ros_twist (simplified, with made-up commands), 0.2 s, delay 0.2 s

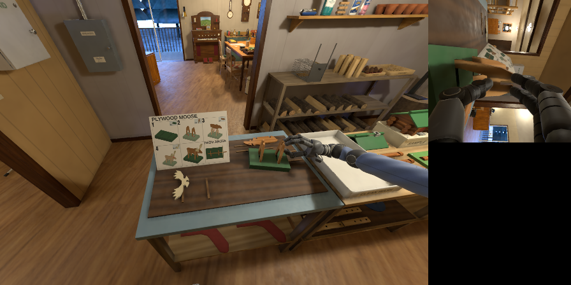R 802 -282 137, -3 100 1, -1 -1 100, 35, tips 0 -25 176, 15 32 178, -15 33 178. Base. Head 9 41. Camera 139 5 700, 74 12 -66, 16 -99 -1

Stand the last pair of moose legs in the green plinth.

twist: {linear: {x: -0.002, y: 0.000, z: -0.042}, angular: {x: -0.01, y: 0.01, z: 0.00}}
gripper: {position: 0.020}
thumb: {thumb_x: 0.000, thumb_y: 0.000, thumb_z: 0.000}
index: {index_x: 0.000, index_y: 0.000, index_z: 0.000}
middle: {middle_x: 0.000, middle_y: 0.000, middle_z: 0.000}
cmd_vel: {linear: {x: 0.000, y: 0.000}, angular: {z: 0.00}}
head: {pan: 0.00, tilt: 0.00}
